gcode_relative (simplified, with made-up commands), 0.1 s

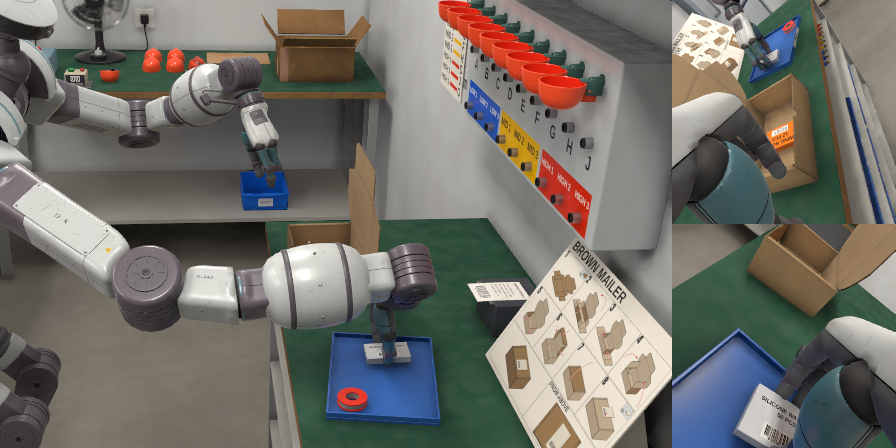R 876 -383 30, 5 1 -100, 1 100 1, 49, tips 21 20 153, 30 90 155, 6 90 155. L 676 171 172, 15 6 -99, -36 93 0, 27, tips 21 -25 153, 22 -91 155, 8 -54 93. Base. Camera 542 -1820 952, 14 90 -41, 99 -14 4

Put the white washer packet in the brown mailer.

T1 G91 G1 X-1.5 Y0.0 Z7.2 A-0.2 B-3.4 C-0.1 S34.4
T2 G91 G1 X0.0 Y0.0 Z0.0 A0.0 B0.0 C0.0 S27.7
